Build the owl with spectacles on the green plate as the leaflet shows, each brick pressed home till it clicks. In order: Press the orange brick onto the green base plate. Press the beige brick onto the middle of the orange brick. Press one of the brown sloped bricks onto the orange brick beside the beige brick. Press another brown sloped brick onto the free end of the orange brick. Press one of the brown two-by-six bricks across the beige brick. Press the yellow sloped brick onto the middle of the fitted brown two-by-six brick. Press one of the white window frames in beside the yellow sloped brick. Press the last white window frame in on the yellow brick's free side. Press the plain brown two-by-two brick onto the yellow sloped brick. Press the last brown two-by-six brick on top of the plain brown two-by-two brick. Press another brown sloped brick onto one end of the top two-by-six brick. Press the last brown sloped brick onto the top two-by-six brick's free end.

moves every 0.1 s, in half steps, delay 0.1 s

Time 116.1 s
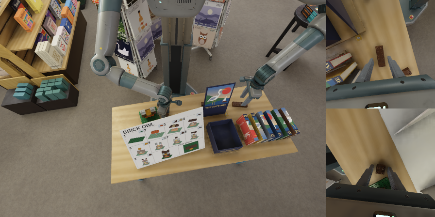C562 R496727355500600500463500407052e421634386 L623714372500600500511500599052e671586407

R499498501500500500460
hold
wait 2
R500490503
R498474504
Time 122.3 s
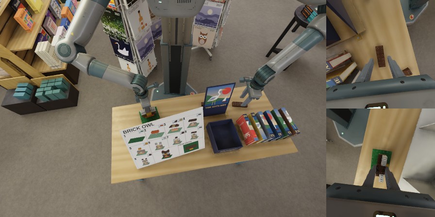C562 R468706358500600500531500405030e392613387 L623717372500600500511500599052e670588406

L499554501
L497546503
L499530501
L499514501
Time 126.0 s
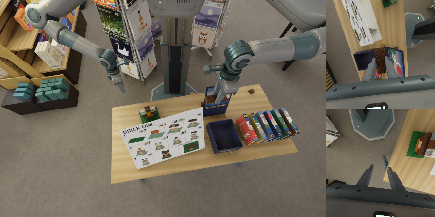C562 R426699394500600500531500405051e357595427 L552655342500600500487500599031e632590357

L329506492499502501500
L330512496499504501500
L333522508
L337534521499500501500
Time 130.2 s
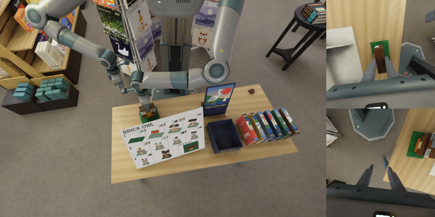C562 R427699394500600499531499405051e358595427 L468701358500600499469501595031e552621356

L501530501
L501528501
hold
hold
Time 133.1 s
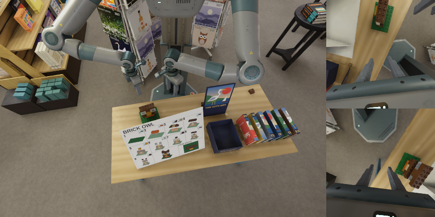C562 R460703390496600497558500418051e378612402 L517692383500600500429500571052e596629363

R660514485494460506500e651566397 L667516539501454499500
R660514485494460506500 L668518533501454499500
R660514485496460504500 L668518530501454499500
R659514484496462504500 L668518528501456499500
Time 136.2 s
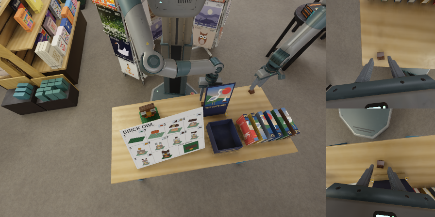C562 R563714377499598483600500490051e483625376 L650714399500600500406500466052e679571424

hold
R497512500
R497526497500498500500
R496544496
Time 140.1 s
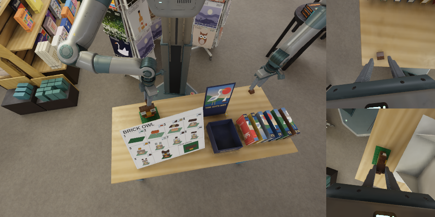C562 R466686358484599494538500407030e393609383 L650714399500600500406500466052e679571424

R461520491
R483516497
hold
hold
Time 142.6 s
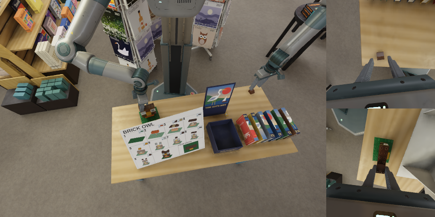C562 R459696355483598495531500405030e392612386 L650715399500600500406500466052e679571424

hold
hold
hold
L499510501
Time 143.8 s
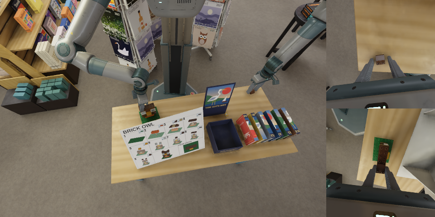C562 R459696355483598494531500405030e392612387 L650727399500600500406500466052e676581421

hold
hold
R499500501501500499518 L500498503500500500460
L500498503500500500460
L499498501500500500460
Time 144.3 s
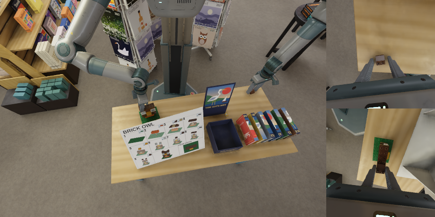C562 R459696355483598495531500405048e392612387 L650727399500600500406500466031e676581421

L499498501500500500490
R499488501 L499498501500500500490
R499470501 L497498503500500500490
R481456510500500497500 L497488503
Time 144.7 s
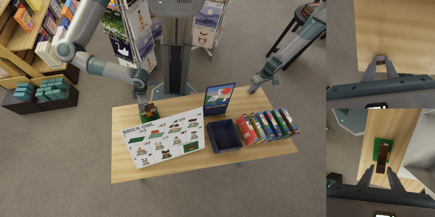C562 R459695355483598495531501405048e392612386 L650727399500600500406500466031e676581421

R450450523500502494500 L496472504
R411468543503500489500 L477456508499506499500
R384498564505498485500 L442446517499516499500
R371528582506496480500 L402446525499526499500
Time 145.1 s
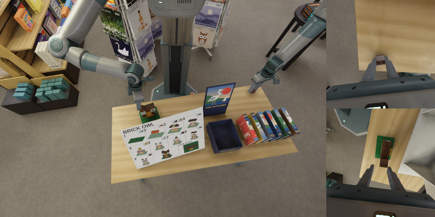C562 R451689359487599496531500405048e379606395 L649723399500600500405500467031e677578422

R368546588506498480500 L372448528499532499500
R382550582506500483500 L355454525497536500500e492528483
R405542566505502487500 L347458522499538501500
R435528545503502492500 L344462514499538501500
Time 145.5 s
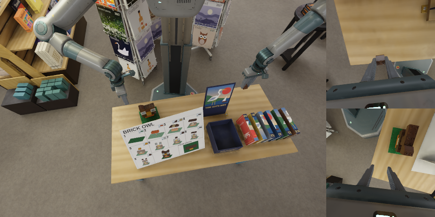C562 R429697373498600499531500405048e363600417 L625714404501600499401501488031e676581421

R464514526 L343466507500538500500
L343468498500538500500
L342468491500538500500
L342468482500536500500e432612429
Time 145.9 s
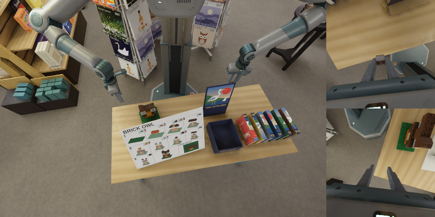C562 R424699376500600500531500405048e360598422 L603709404501600499400501507031e671596414

L341470475500536500500e417614416
L342470468501536501500e402610406
L345472463501536501500e388604400
L347470459503536500500e375594395
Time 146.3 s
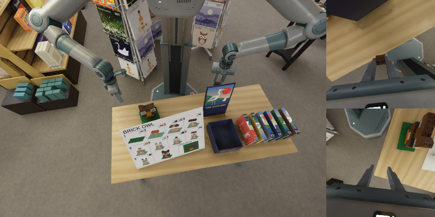C562 R424699376500600500531500405048e360598422 L574704399500600499404500529031e656614400

L348470457501536499500e364584395
L348470454500536500500e354568394
L348468454500538500500e348554396
L350468453500538500500e345538399
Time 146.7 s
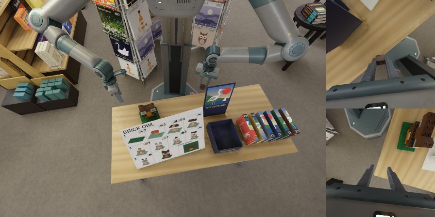C562 R424699376500600500531500405048e360598422 L552700392500600500411500546031e633627382

L350466453500540500500e344522403
L351466452500540500500
L351466449499542501500
L353466445499542501500
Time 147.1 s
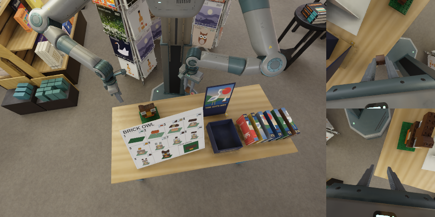C562 R424699376500600500531500405048e360598422 L525694383501600500426501567031e607629367

L354466443499544501500
R501498501 L356466439501544501500
L357468438500544500500
L357472435500544500500
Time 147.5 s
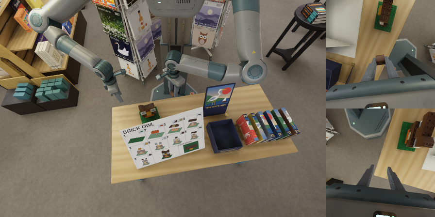C562 R424699376500600500531500405048e360598422 L504690374501600500442500581031e583625357

L360478435499544501500
L377488441500540503500
L405502453500532503500
L437512469500520503500
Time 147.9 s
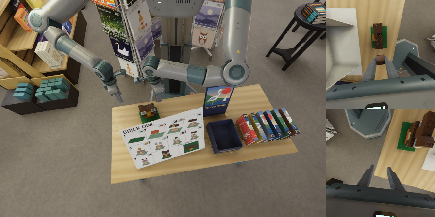C562 R424699376500600500531500405048e360598422 L481687364501600500463500593031e563618352

L469518485
L489514494499504501500
L500508500
hold
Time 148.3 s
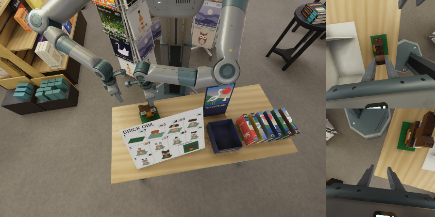C562 R424699376500600500531500405048e360598422 L475689361501600500469500595031e560618352

hold
hold
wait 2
R504498502 L504498502
R506498503 L507498502
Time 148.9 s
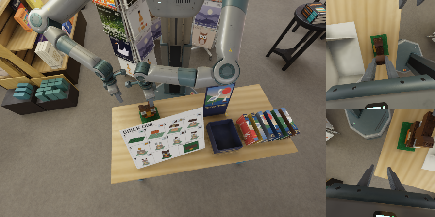C562 R424699376500600500531500405048e360598422 L475690361501600500469500595031e560618352

hold
hold
hold
L503500503
L503506503
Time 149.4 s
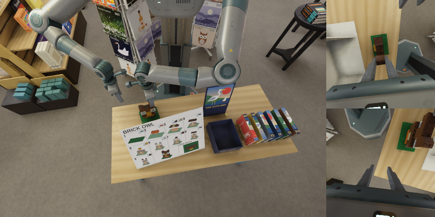C562 R424699377500600500531500405048e361598422 L476690361501600500469500595031e560618352

L501514504
L501520504499500501500
L501522504
L503520503
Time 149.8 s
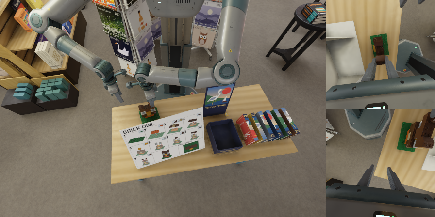C562 R424699377500600500531500405048e361598422 L476693361500600500469500595031e560620353

L503516503
L503512503
L501512501
L501516501
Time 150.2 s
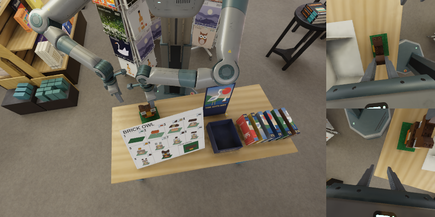C562 R424699377500600500531500405048e361598422 L476695361500600500469500595031e560621354

L501520501
L501526501
L503530500
L503524500
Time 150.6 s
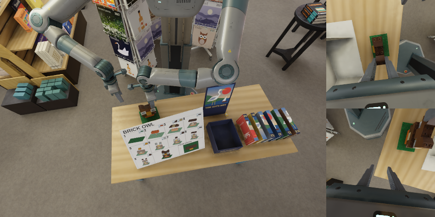C562 R425699377500600500531500405048e361598421 L476697361500600499469500595031e560621355

R501498499 L503520500
L503512500
L503502500
L504498502
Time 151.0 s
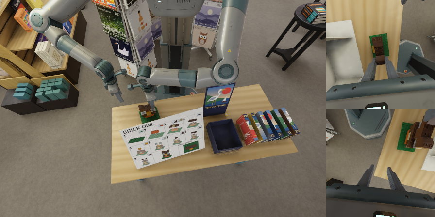C562 R424699377500600500531500405048e361599421 L476697361500600499469500595031e560621354

hold
hold
hold
hold
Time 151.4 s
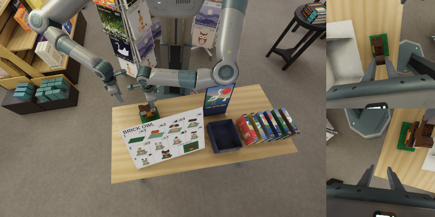C562 R424699376500600500531500405048e361598421 L476697361500600500469500595031e561621354

hold
L501498501
L501498501500500500539
hold
hold
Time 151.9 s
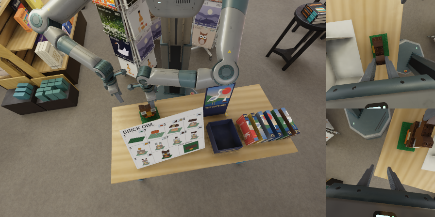C562 R424699376500600500531500405048e361598421 L476697361500600500469500595061e561621354

hold
hold
L501486501
L500470500
L490446496
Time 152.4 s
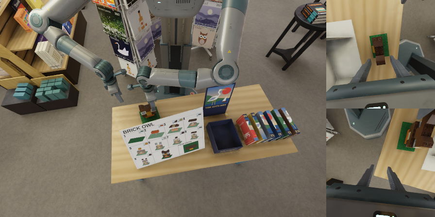C562 R424699376500600500531500405048e361598421 L476695361500600500469500595070e561621354

L478428488
L455420482
L438420476500498500500
L432432482
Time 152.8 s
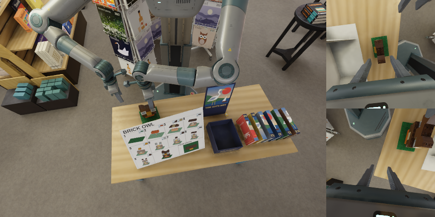C562 R424699376500600500531500405048e361598421 L471685359500600499469500595070e555615351

L441448487500500500500
L460468496
hold
hold
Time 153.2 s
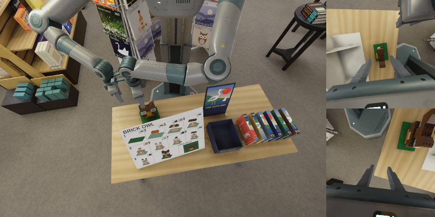C562 R424699376500600500531500405048e361598421 L462677356500600500469500595070e547610350

hold
hold
hold
hold
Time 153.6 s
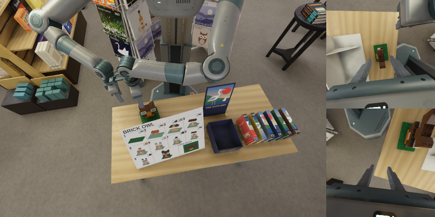C562 R424699376500600500531500405048e361598421 L462677356500600500469500595070e547610350

hold
hold
hold
hold
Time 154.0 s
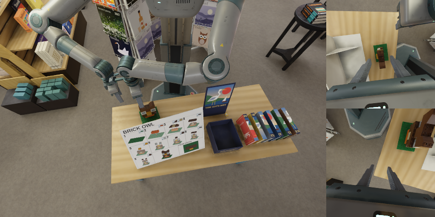C562 R424699376500600500531500405048e361598421 L462677356500600500469500595070e547610350

hold
hold
hold
hold
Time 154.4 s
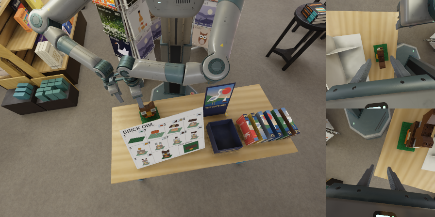C562 R424699376500600500531500405048e361598421 L462677356500600500469500595070e547610350

done
